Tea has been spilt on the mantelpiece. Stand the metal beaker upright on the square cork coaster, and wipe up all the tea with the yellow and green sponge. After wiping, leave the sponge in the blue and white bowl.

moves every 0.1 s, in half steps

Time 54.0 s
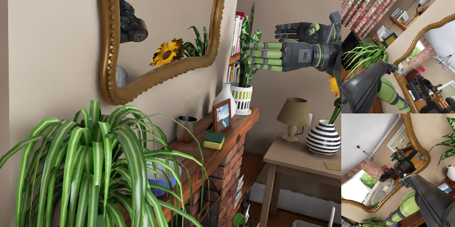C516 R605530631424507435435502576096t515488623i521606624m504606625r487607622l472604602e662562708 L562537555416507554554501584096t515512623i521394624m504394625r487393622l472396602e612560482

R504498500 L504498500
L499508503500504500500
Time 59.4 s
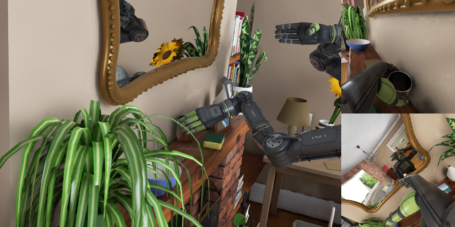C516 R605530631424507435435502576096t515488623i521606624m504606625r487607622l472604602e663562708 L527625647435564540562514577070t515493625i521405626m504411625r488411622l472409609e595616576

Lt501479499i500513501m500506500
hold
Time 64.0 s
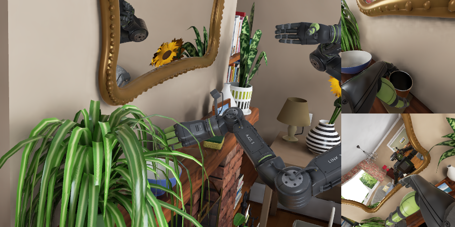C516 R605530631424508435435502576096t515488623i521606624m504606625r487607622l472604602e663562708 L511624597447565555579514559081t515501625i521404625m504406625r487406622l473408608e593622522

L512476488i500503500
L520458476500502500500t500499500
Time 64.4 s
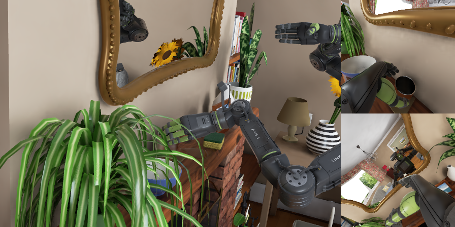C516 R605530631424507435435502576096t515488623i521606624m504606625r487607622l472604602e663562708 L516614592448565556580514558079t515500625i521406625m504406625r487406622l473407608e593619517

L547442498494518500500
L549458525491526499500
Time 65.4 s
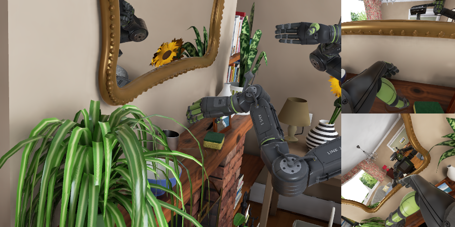C516 R605530631424508435435502576096t515488623i521606624m504606625r487607622l472604602e663562708 L540610620483576563598520502081t515501625i521405625m504405625r487405622l473407608e588613522

L550528577491530499500i500499500
L548534573491528499500t500502500i500498500m500498500r500498500
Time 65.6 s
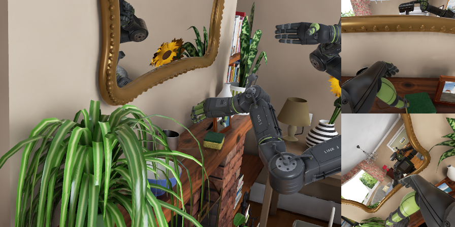C516 R605530631424508435435502576096t515488623i521606624m504606625r487607622l472604602e663562708 L546613629490578562598520490083t515502625i521404625m504404625r487404622l473407608e588614527

L546536568492526501500t500501500i500499500l500496498
L537528556494522500500t500501500i500499500
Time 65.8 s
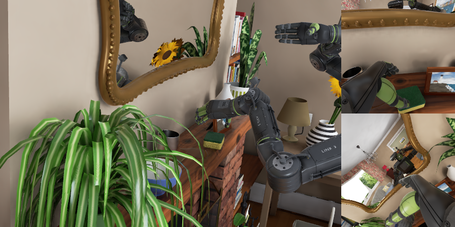C516 R605530631424508435435502576096t515488623i521606624m504606625r487607622l472604602e663562708 L551617636496580560596520480085t515503625i521403625m504403625r487403622l473406607e587616531

L527520539496514500500e498502520
L516510522498508501500
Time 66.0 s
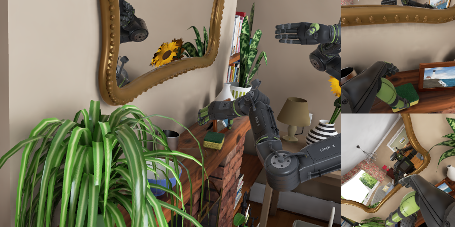C516 R605530631424507435435502576096t515488623i521606624m504606625r487607622l472604602e663562708 L553619640499581559595519476085t515503625i521403625m504403625r487403622l473406607e587616534

hold
hold
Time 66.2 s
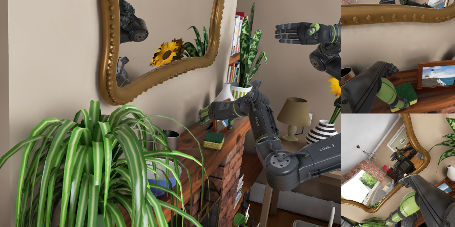C516 R605530631424507435435502576096t515488623i521606624m504606625r487607622l472604602e663562708 L553620640499581559595519475085t515503625i521403625m504403625r487403622l473406607e587616535

hold
L504498498
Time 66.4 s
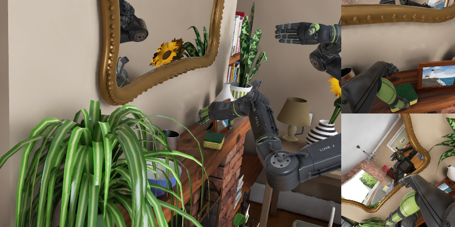C516 R605530631424507435435502576096t515488623i521606624m504606625r487607622l472604602e663562708 L553620640499581559595519475085t515503625i521403625m504403625r487403622l473406607e587616535

L504500498
L503512503
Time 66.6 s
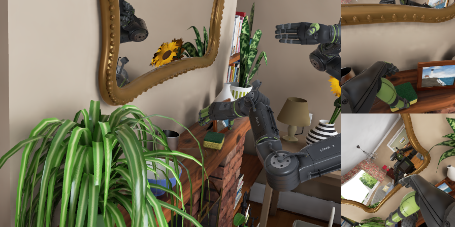C516 R605530631424507435435502576096t515488623i521606624m504606625r487607622l472604602e663562708 L554620640499581559595519475085t515503625i521403625m504403625r487403622l473406607e587616534

L504526509t500499500i500501500
L504538514
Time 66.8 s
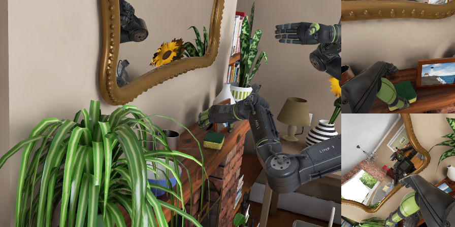C516 R605530631424507435435502576096t515488623i521606624m504606625r487607622l472604602e663562708 L554624642499581559595519475085t515503625i521404625m504403625r487403622l473406607e588618535

L504544514r500502500l499498499
L504542509t500496501i500502501m500501500
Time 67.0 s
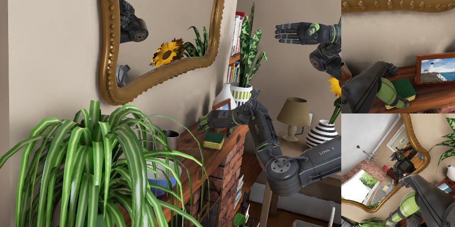C516 R605530631424507435435502576096t515488623i521606624m504606625r487607622l472604602e663562708 L554629643499581559595519475084t515502625i521404625m504403625r487404622l473407608e589620536

L505534507t500496500i500504500m500504500r500504500l499499500
L503528503t500497500i500502500m500501500
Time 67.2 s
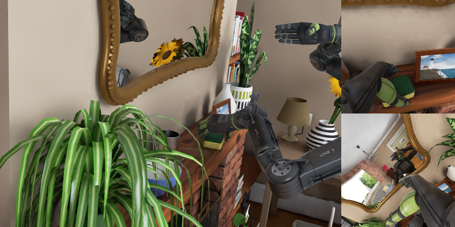C516 R605530631424507435435502576096t515488623i521606624m504606625r487607622l472604602e663562708 L554633644499581559595519475078t515499625i521407626m504406625r487406622l473407608e590623536

L501522502i500502499m500504500r500504500l499505501
L503512501t500490500i500510500m500512500r500512500l500512502
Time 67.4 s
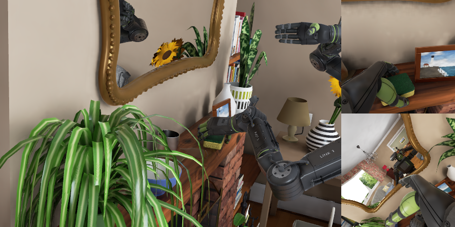C516 R605530631424507435435502576096t515488623i521606624m504606625r487607622l472604602e663562708 L554635644499581559595519475076t515499625i521408625m504407625r487408622l472410609e591624536

L502504499i500511500r500512500l500512501
L502498499t500491500i500512500m500512500r500512500l500512500
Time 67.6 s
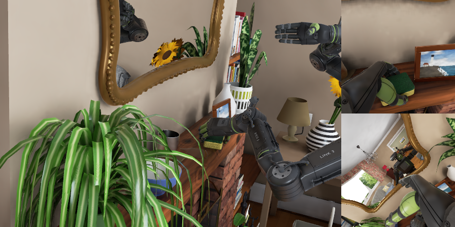C516 R605530631424507435435502576096t515488623i521606624m504606625r487607622l472604602e663562708 L554635644499580559595519475061t515492625i521416626m504416626r487418622l473419609e591624536

Lt500491500i500511500m500512500r500510500l500504500
Lt499491500i500510500m500505500r500505500l500504500
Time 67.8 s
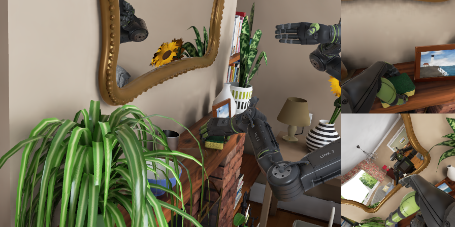C516 R605530631424507435435502576096t515488623i521606624m504606625r487607622l472604602e663562708 L554635644499580559595519475054t516490625i521422626m504422626r487423622l472422609e591624536

Lt499491500i500505500m500506500r500505500
Lt499500499m500502499r500506500l500505500
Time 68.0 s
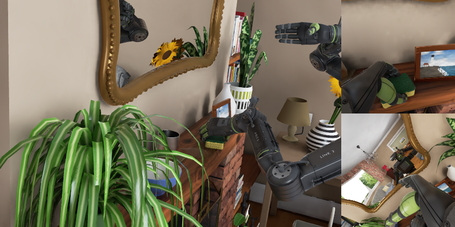C516 R605530631424507435435502576096t515488623i521606624m504606625r487607622l472604602e663562708 L554635644499580559595519475051t515489625i521424626m504423626r487424622l472424609e591624536

Lt500495499i500504499m500504499r500507500l500505500
L501500497t500488499i500508499m500506499l500505500
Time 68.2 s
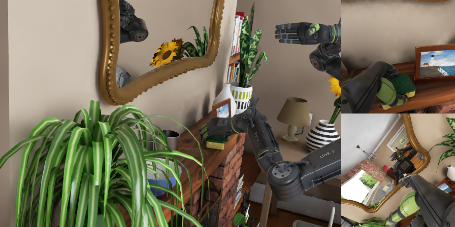C516 R605530631424507435435502576096t515488623i521606624m504606625r487607622l472604602e663562708 L554635644499580559595519475051t516491624i521425625m504424625r487427622l472427609e591624536

Lt500485499i500508499
Lt500485499i500508499m500506499r500504499l500503500
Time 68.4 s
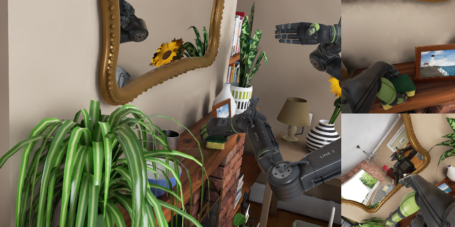C516 R605530631424507435435502576096t515488623i521606624m504606625r487607622l472604602e663562708 L554635644499580559595520475044t516486625i521428625m504427625r487428622l472428609e591624536

Lt500486498i500508499m500506499r500506499l500504500
Lt500487498i500508499m500506499r500506500l500505500
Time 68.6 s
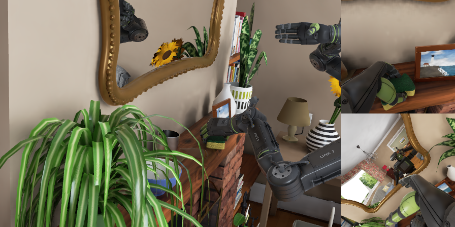C516 R605530631424507435435502576096t515488623i521606624m504606625r487607622l472604602e663562708 L554635644499580559595520475040t517484624i521430625m504429625r487430622l472430609e591624536

Lt500487498i500508499m500506499r500506500
Lr501506500l501504500
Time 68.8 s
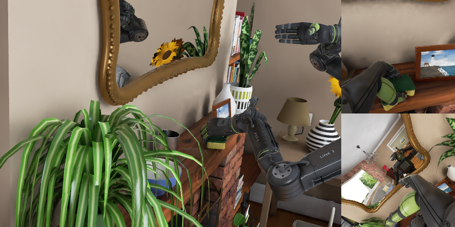C516 R605530631424507435435502576096t515488623i521606624m504606625r487607622l472604602e663562708 L554635644499580559595520475037t517483624i521432625m504431625r487432622l472432609e591624536

Lt499491499i499505499l501504500
L500498496500494500500t498495500i499503500m500503500r500505499
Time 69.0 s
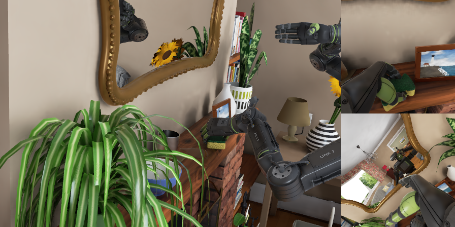C516 R605530631424507435435502576096t515488623i521606624m504606625r487607622l472604602e663562708 L554635644499581559595520476036t517483624i521432625m504431625r488434623l472433610e591624536

L498496490500484500500t498496500l500503500
L495494487501474502500i500503500r500504499e503506512
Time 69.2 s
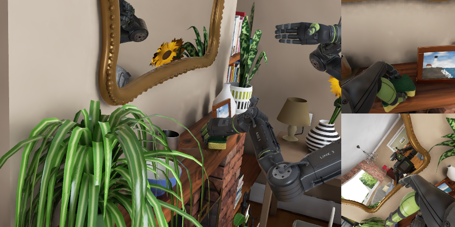C516 R605530631424507435435502576096t515488623i521606624m504606625r487607622l472604602e663562708 L553635643494581559597520483040t516486625i521431626m504432625r487435622l472434610e592625537

L491492484499468503500t499494500l500503500
L490492482499464503500t499494500
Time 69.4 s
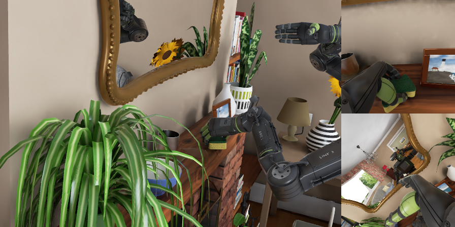C516 R605530631424507435435502576096t515488623i521606624m504606625r487607622l472604602e663562708 L552634641486581557598521495041t516487625i521432626m504432625r487436622l472435610e592626539

L489492483500464504500i500502500
L489490485500464504500t499493499
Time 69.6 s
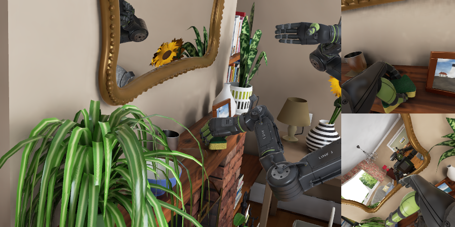C516 R605530631424507435435502576096t515488623i521606624m504606625r487607622l472604602e663562708 L550634639477580555597522509042t517488625i521431626m504432625r487436622l472436610e593627542

L489490485499462503500
L489492483499462503500
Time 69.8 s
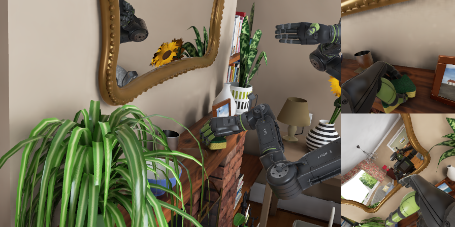C516 R605530631424507435435502576096t515488623i521606624m504606625r487607622l472604602e663562708 L548633637468580551595523523042t517489625i521431626m504432625r487436622l472436610e594628546

L488496481500464504500
L484504478500466504500t498493500e502498525
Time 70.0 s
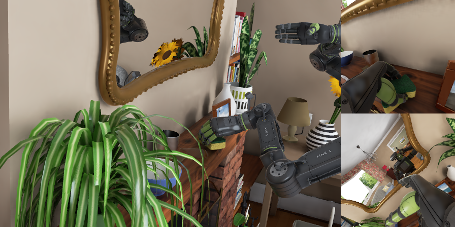C516 R605530631424507435435502576096t515488623i521606624m504606625r487607622l472604602e663562708 L546633635461580546590524535043t517489625i521431626m504432625r487436622l472436610e594628549

L481512475499466503500
L481512469501468502500
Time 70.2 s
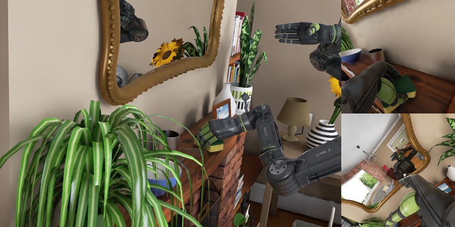C516 R605530631424507435435502576096t515488623i521606624m504606625r487607622l472604602e663562708 L544635632454579540585525546043t517490625i521431626m504432625r487436622l472436610e594628552

L484512461501472502500
L486508452498474501500
